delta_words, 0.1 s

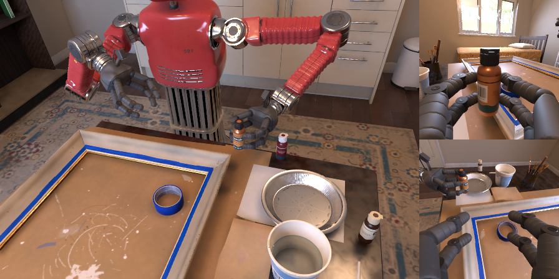R -209 453 706, 69 55 -48, -51 -11 -85, 55, tips 18 -35 147, 18 36 147, -18 36 147, -18 -36 147. L 46 556 663, -67 1 -75, -75 0 67, 27, tips 18 21 146, 18 -22 146, -18 -22 146, -18 21 146. Camera 714, -5 64 76, 100 7 0

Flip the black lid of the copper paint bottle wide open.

R right 21 down 6 near 21 cw 2 tipleft 1 open 1t500500500i500500500m500500500r500500500 L left 52 down 9 near 8 cw 1 close 15t500476489i500535482m500535483r500467483
